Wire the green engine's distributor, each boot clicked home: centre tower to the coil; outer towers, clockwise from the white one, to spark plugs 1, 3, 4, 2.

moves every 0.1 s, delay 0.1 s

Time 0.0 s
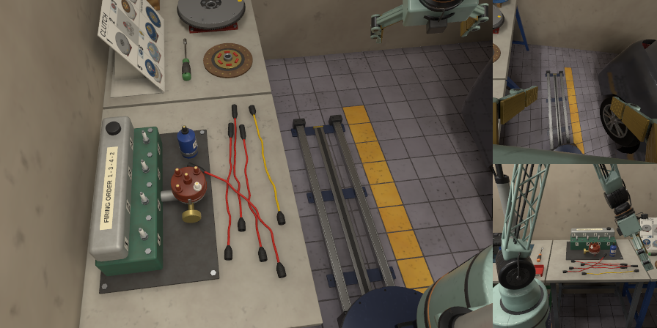C557 R605651439527582551596477485176e618485340

hold
B501500501
B503500505
B506500510
B510500515
B514499519
B518499524
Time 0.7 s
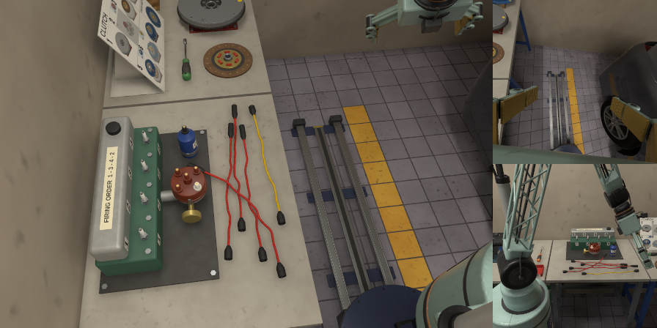C557 R601651440526582551597477488176e616485342

B521499529
B524498534
B528496539
B533495543
B537494547
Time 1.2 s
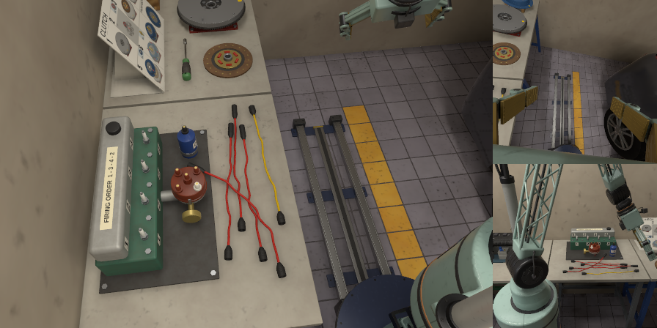C557 R586651445521582554597477497176e609485349

B540492550
B544490554
B548487558
B551484562
B555480565
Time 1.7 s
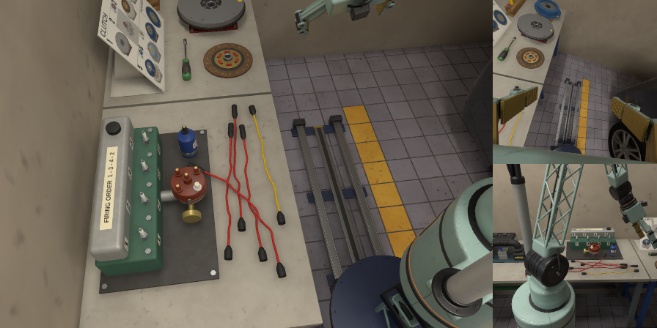C557 R555651453511582557596477516176e598485364

B557476567
B559472569
B561468571
B562463574
B562459576
